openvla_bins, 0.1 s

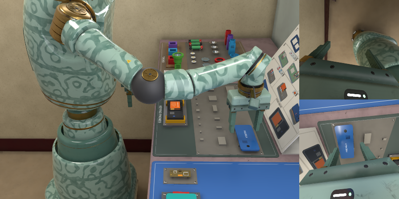R 283 83 977, 2 86 51, -100 6 -6, 65. L -97 -4 1701, 3 86 51, -3 51 -86, 110. Base. Camera 1433, -4 -86 -51

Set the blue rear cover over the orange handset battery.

129 132 129 129 134 131 151 128 128 128 128 128 128 255 128 128 128
